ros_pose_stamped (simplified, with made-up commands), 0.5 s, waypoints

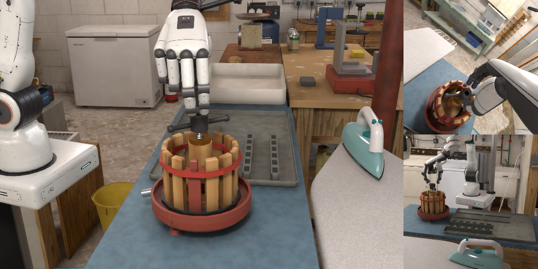R 632 -52 272, 4 -1 -100, 30 -95 2, 49, tips 21 31 177, 34 101 178, 9 102 178, -14 57 93, -30 55 84. Base. Camera 941 -816 538, -34 86 -38, 93 36 -2
pose: {position: {x: 0.6322, y: -0.0516, z: 0.2720}, orientation: {x: 0.988, y: 0.152, z: 0.020, w: 0.008}}
gripper: {position: 0.0488}
thumb: {thumb_x: 0.0207, thumb_y: 0.0314, thumb_z: 0.1769}
index: {index_x: 0.0335, index_y: 0.1015, index_z: 0.1780}
middle: {middle_x: 0.0090, middle_y: 0.1016, middle_z: 0.1778}
ring: {ring_x: -0.0140, ring_y: 0.0572, ring_z: 0.0935}
little: {little_x: -0.0303, little_y: 0.0554, little_z: 0.0840}
base: {forward: 0.0000, left: 0.0000, turn_left: 0.000}

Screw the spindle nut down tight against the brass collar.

pose: {position: {x: 0.6326, y: -0.0520, z: 0.2912}, orientation: {x: 0.988, y: 0.152, z: 0.019, w: 0.007}}
gripper: {position: 0.0490}
thumb: {thumb_x: 0.0209, thumb_y: 0.0315, thumb_z: 0.1769}
index: {index_x: 0.0338, index_y: 0.1015, index_z: 0.1780}
middle: {middle_x: 0.0090, middle_y: 0.1014, middle_z: 0.1778}
ring: {ring_x: -0.0141, ring_y: 0.0568, ring_z: 0.0935}
little: {little_x: -0.0301, little_y: 0.0555, little_z: 0.0839}
base: {forward: 0.0000, left: 0.0001, turn_left: 0.001}
